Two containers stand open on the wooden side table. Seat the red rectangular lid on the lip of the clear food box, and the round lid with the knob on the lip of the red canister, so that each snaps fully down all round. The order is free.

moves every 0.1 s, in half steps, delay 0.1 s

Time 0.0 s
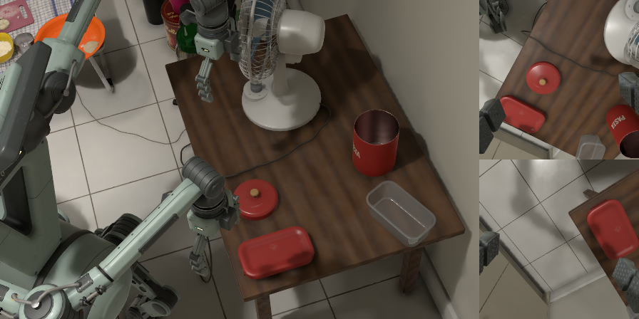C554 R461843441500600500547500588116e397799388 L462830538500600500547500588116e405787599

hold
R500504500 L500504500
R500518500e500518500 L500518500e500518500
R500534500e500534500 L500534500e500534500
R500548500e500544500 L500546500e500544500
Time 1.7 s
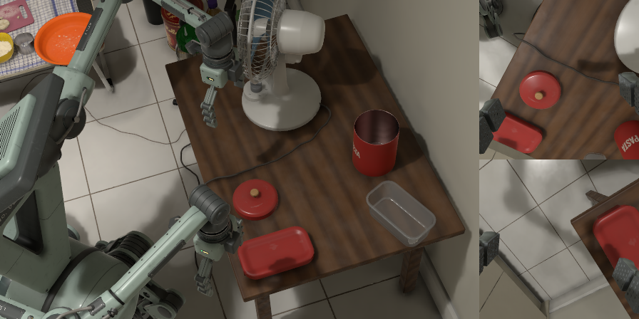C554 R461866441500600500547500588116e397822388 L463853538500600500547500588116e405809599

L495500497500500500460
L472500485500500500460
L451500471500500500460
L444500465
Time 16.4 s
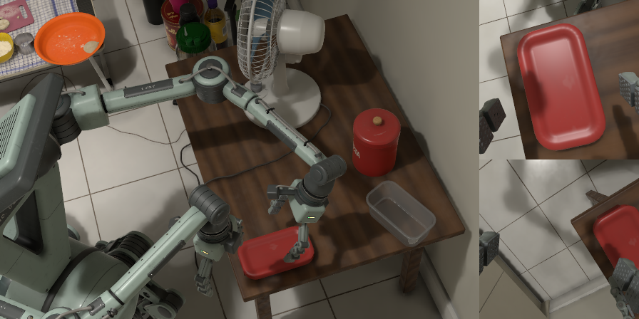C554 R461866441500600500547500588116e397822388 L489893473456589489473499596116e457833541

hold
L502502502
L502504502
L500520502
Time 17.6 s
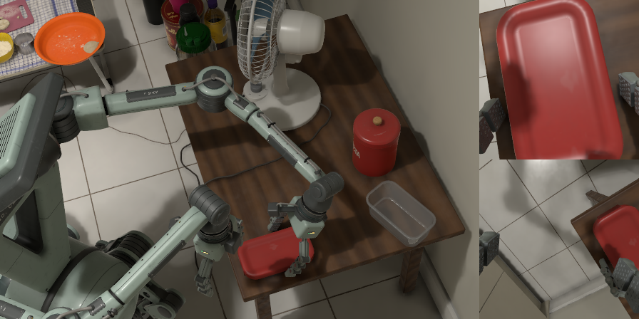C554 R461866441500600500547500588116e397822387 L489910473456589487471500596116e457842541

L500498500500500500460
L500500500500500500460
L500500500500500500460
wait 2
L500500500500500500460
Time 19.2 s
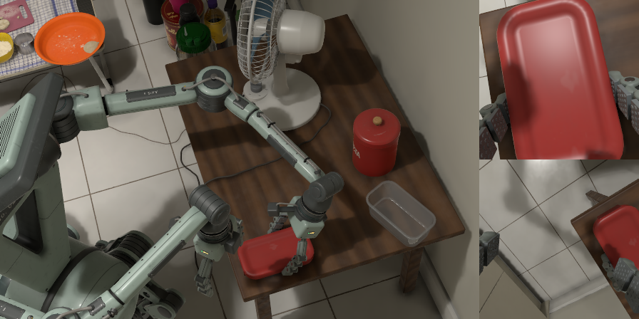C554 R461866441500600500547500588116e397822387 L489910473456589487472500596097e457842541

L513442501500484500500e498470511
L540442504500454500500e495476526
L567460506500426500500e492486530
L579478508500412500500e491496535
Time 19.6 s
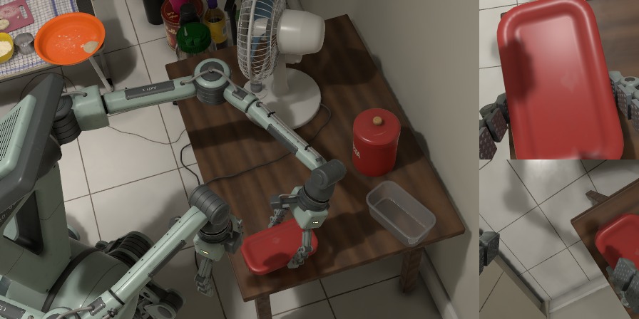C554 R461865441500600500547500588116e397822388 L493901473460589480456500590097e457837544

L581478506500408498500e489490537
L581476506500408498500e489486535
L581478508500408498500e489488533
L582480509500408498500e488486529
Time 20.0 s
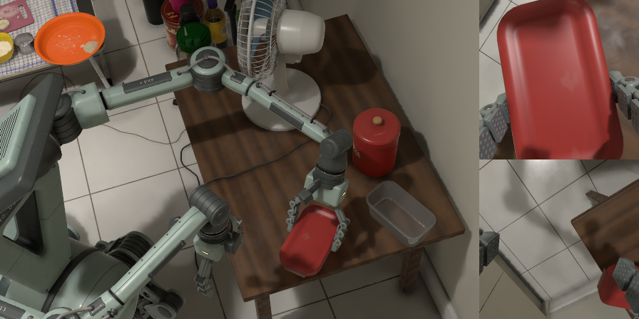C554 R461866441500600500547500588116e397822388 L511896475481589459409500542097e455835551

L582480509500408498500e495484515
L582480509500408498500e495478507
L580480510500412498500e502474491
L567482508500426498500
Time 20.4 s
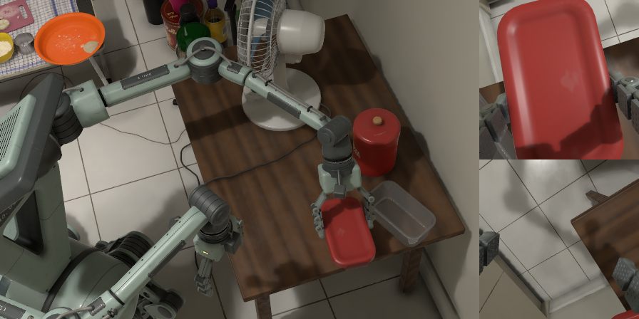C554 R461866441500600500547500588116e397822388 L529891477512589457404500473097e453832554

L550488506500444498500
L527494503500470500500
hold
hold
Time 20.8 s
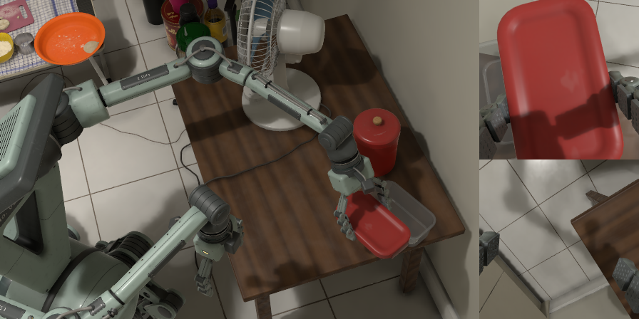C554 R461866441500600500547500588116e397822388 L540889478529589465423500436097e454828551

hold
L516500517501500496500
L534502534500500492500
L546504544498500490500
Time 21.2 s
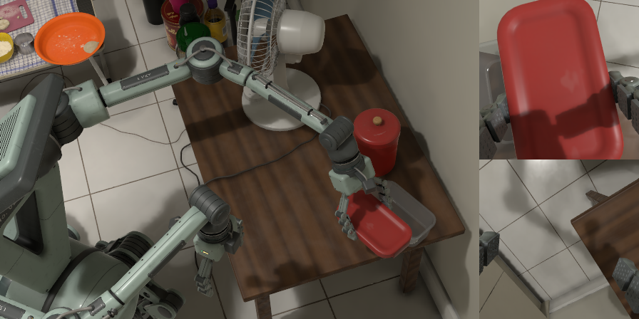C554 R461866441500600500547500588116e397822388 L541888480530589466424501435097e454828551

L551506547498500488500
L551504547498500488500
L544506544500500488500e500508502
L531508530500500492500e502504498
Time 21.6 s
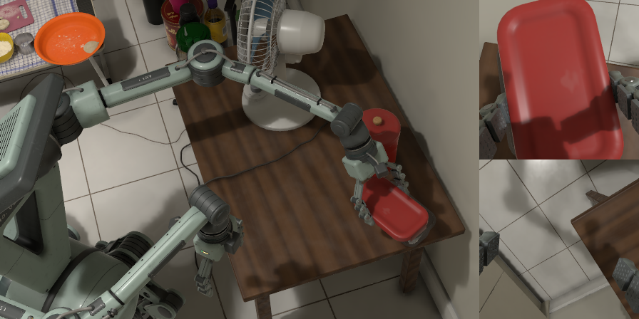C554 R461866441500600500547500588116e397822388 L552889490537586464424506436097e454832551

L517512515
L507520505500500498500
L502522502
L500520500
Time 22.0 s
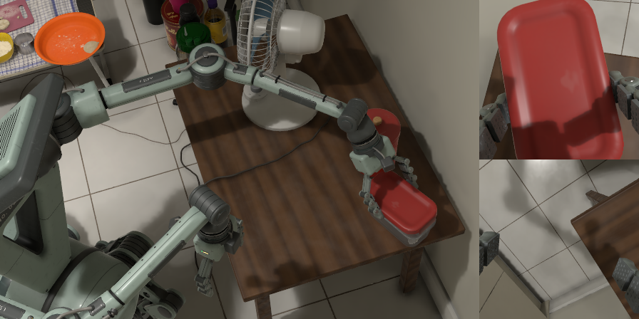C554 R461866441500600500547500588116e397822388 L556892494540584464424508436097e454834551

L500520500
L508512500
L514506499500500502500
L510508498502500508500
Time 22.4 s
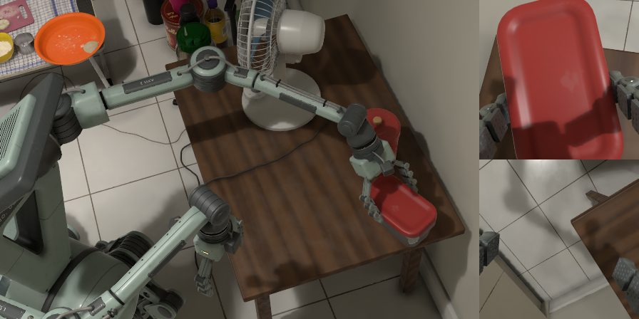C554 R461866441500600500547500588116e397822388 L557896494540584464424509436097e455836550

L504512499502500512500
L502512500503498514500
L502512500503498514500
L500508498502500508500
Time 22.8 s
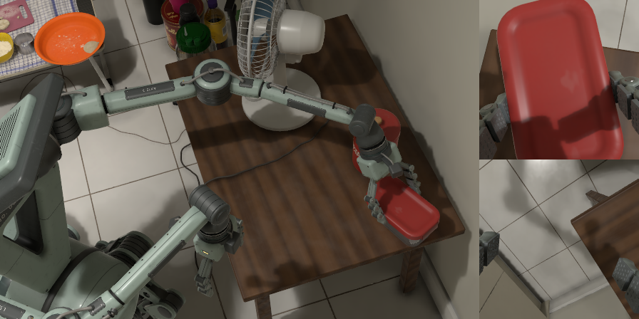C554 R461866441500600500547500588116e397822388 L559898494533588465424503436097e457838541

hold
L500500500500500500500
hold
hold
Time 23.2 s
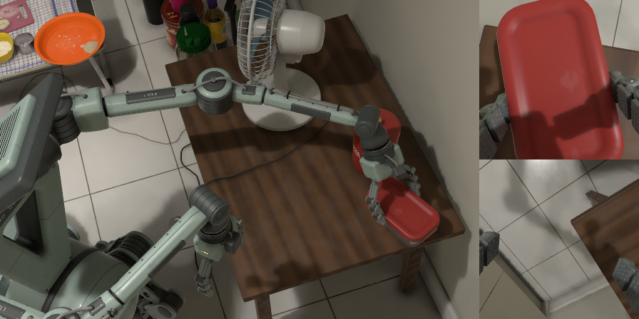C554 R461866441500600500547500588116e397822388 L559899494530589465423501436097e458838536

L500500500500500500513
hold
hold
hold
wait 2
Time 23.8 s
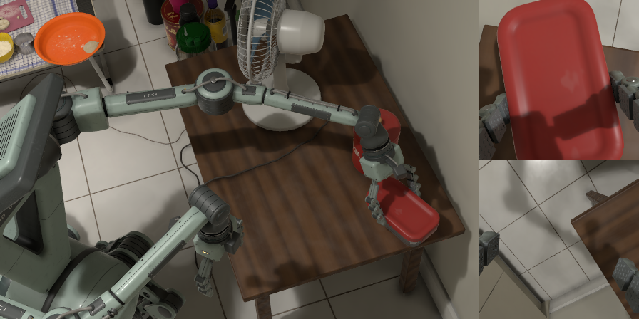C554 R461866441500600500547500588116e397822388 L558900494530589465423500436103e458838536

L502494500
L507464492495500497500
L509436486491500494500
L508452490
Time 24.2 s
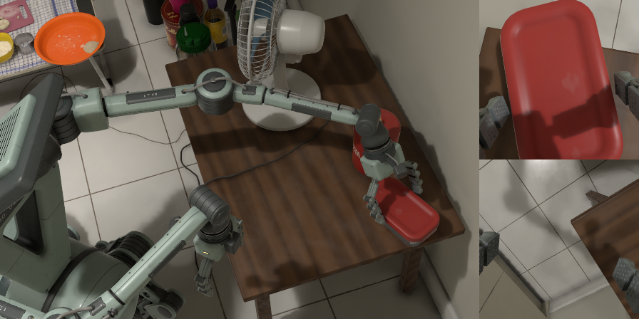C554 R461866441500600500547500588116e397822388 L559896493530588464423500436110e458837536

L504484497
L500502500
L500500502500500498460
L500502500500500498460
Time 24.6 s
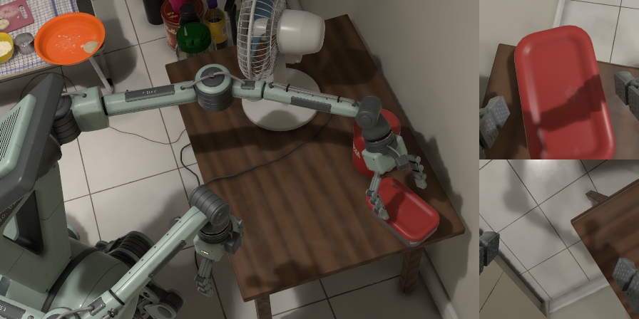C554 R461866441500600500547500588116e397822388 L560890492532587462423500436110e458835537

L500502500500500500460
hold
hold
L500500500500500500460
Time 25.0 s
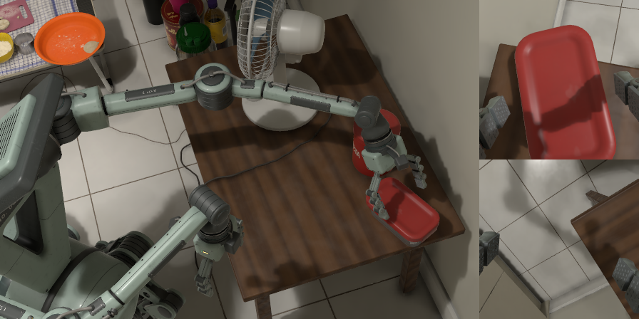C554 R461866441500600500547500588116e397822388 L560890492533586461423500436107e458835537

L500500500500500500463
hold
hold
hold
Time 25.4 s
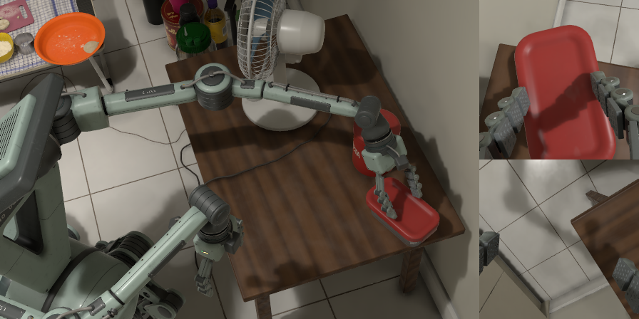C554 R461866441500600500547500588116e397822388 L560890492532586461423500436070e458835537

hold
hold
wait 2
L500508500
L498518500
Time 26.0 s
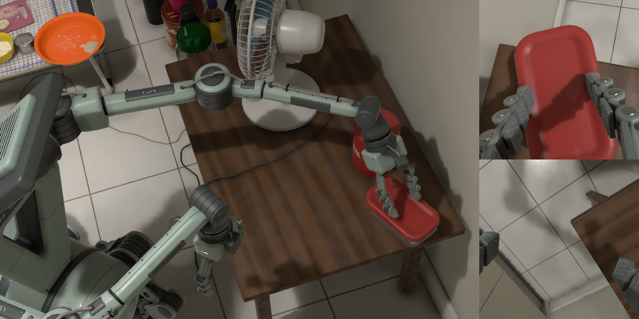C554 R461866441500600500547500588116e397822388 L560890492533586461423500436060e458835537

L498522500
L496526503
L496536503
L496542503
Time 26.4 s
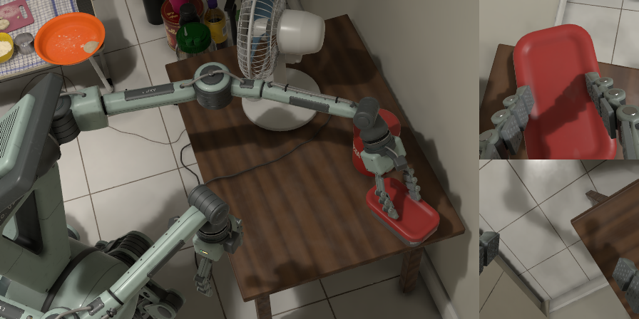C554 R461865441500600500547500588116e397822388 L560891492534585460424500436061e458836538

L496544503
hold
hold
L496548503
L495552503
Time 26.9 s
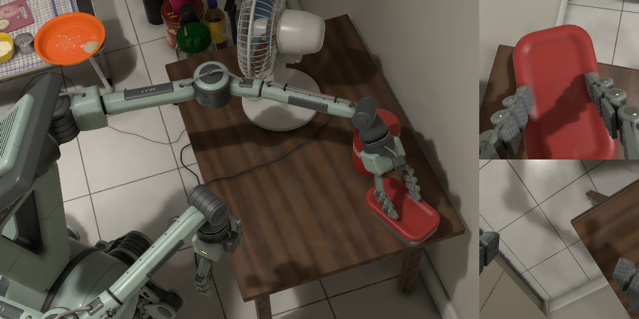C554 R460865441500600500547500588116e397822388 L560891492534585460424500436062e458837539

L495552503
L496552503505500505497
hold
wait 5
Re500500500 L496520503e502492489
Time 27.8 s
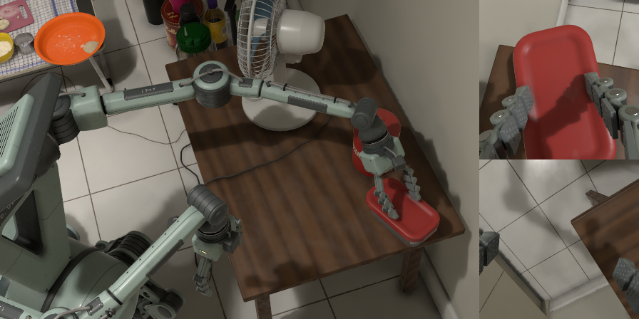C554 R460865441501600500547500588116e397822388 L560892492535585460424501435063e457837540

L496486503507502505490
L498444509509506502490
L499402515511512496480
L494392528523524491500
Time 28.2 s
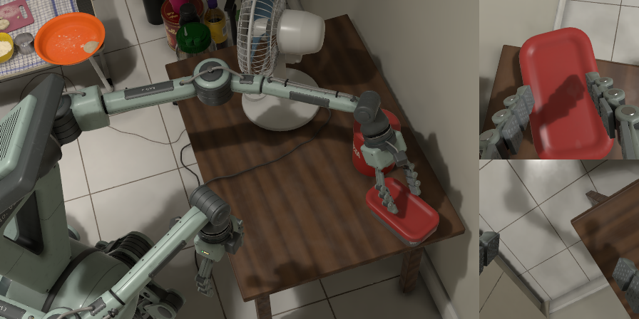C554 R461866441500600500547500588116e397822388 L560884493533587463422503438059e458833539

L489406543534534489500
L487424554540542487500
L486444560545548489500
L487466564547552490500e491466508
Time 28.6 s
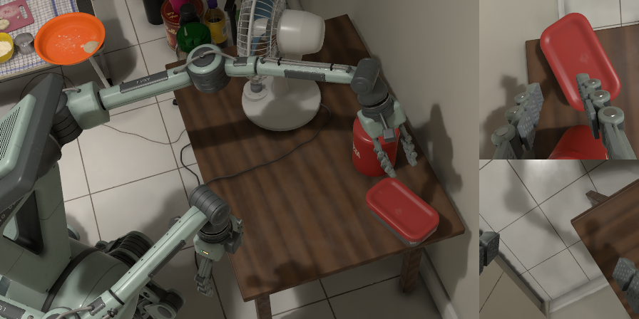C554 R461865441500600500547500588116e397822388 L557864503532592477409523465040e456822539

L491486543534536495500
L495498517
hold
L500502500
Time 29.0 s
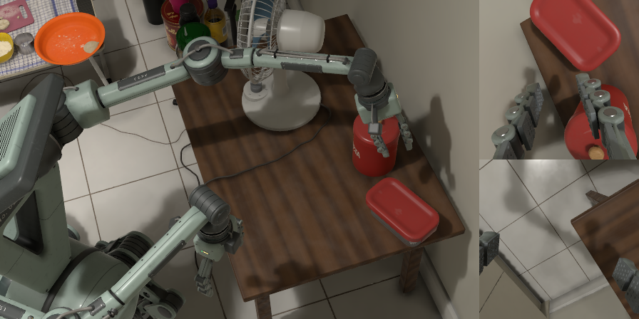C554 R461866441500600500547500588116e397822388 L556861511532594488405531490040e455817540

hold
L498500509506508499500
R500500500 L493496526518522498500
L491496543531532500500
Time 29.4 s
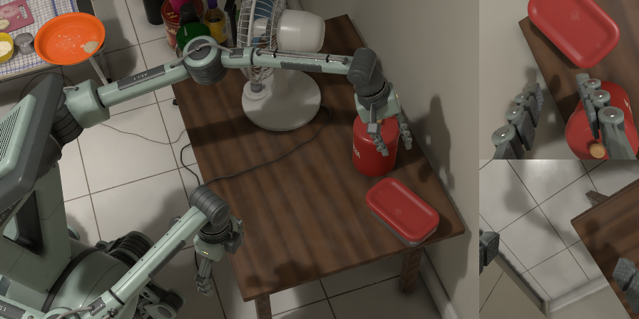C554 R461866441500600500547500588116e397822388 L555861512532594490405532495040e455817541

L488496551537542500500
L487496556539546502500
L488494558542548504500
L487496556542548507500
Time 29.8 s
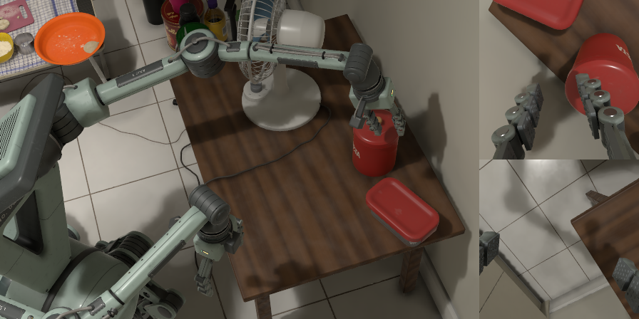C554 R461865441500600500547500588116e397822388 L553860523531595507410527534040e454815544

L488496558541546510500
L488504550537542511500e493490514
L490520541531534510500
L494536528520522508500
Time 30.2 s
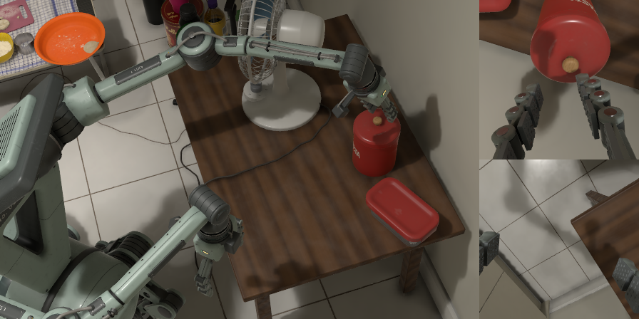C554 R461866441500600500547500588116e397822388 L550860535530592524426506567040e452814548

L497548513
L498540502
L500518500
L500504498500500500500
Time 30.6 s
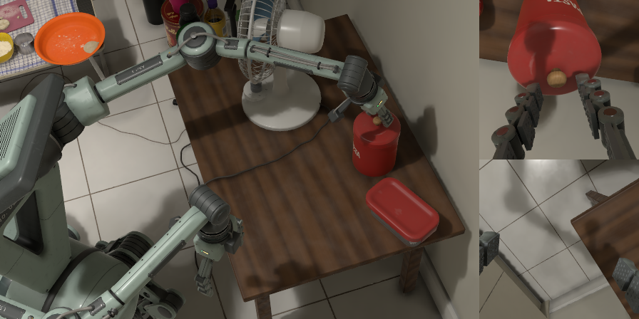C554 R461866441500600500547500588116e397822388 L549869538529591528431500572040e452817551

hold
hold
L500510500
L500520500
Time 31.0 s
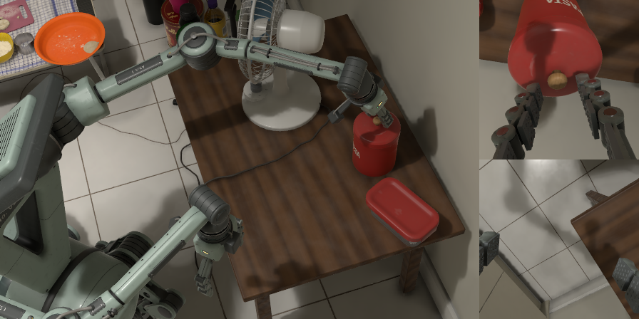C554 R461866441500600500547500588116e397822388 L549869538529591528431500572040e452817551

L500524500
L500522500
L498528500500500500500
L498538500
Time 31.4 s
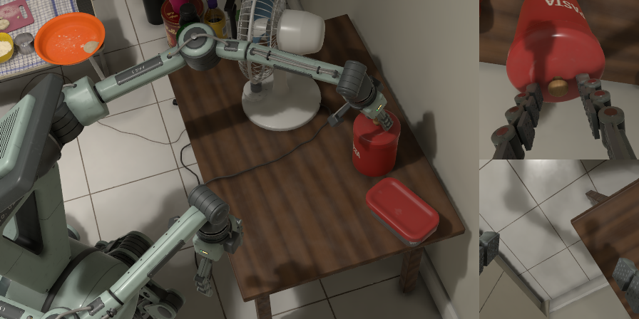C554 R461865441500600500547500588116e397822388 L549871538530591529431500572040e452818551

L498548500
L498556500
L498558500
hold
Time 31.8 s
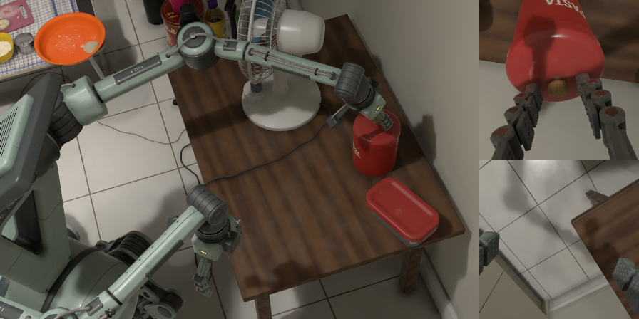C554 R460865441501600500547500588116e397822388 L549871538532590530431501572041e452819552

hold
L498532500497500507540e500498498
L498502498497500507540
L498464498497500505540
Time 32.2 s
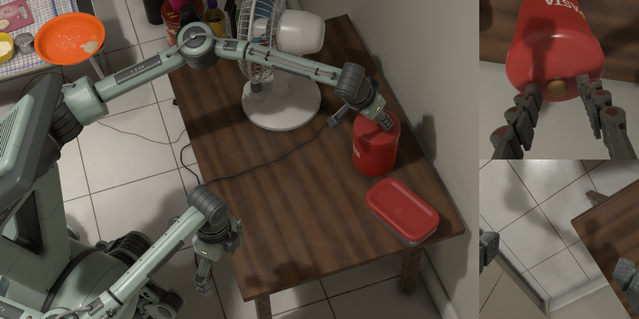C554 R461866441500600500547500588116e397822388 L549871538530591530431500572041e452818552

L496424499498500500540
L492400491498500500540
L489406488498500500539
L490426490500500500500
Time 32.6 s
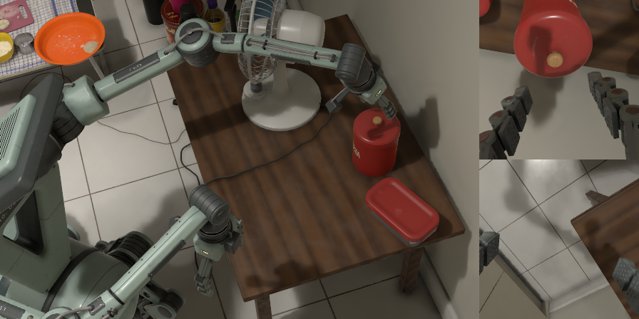C554 R461865441500600500547500588116e397822388 L548855536529591528431500572071e451813550

L492446493
L497474496
hold
L500500500
